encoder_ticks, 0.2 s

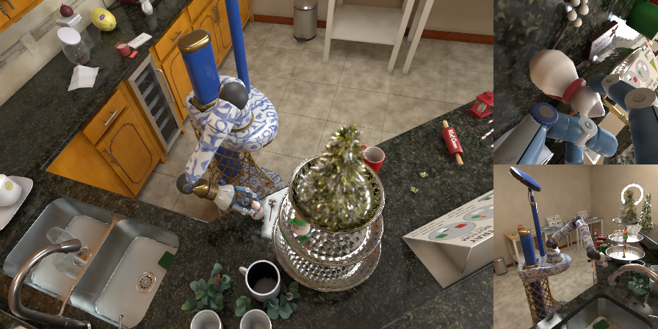R joints 24 48 -44 100 80 93 -144, 478 -254 99, 59 57 -57, 42 39 82, 36, tips 0 28 102, 22 11 150, -23 11 150. Torso joints 582. Base. Camera 954 -521 1110, -51 30 -81, 63 76 -12
2321,2590,1543,3189,2962,3106,405,36,0,28,102,22,11,150,-23,11,150,582,0,0,2048

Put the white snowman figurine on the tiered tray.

2244,2477,1482,3297,2982,3054,467,21,0,28,101,18,11,150,-18,10,149,582,0,0,2048
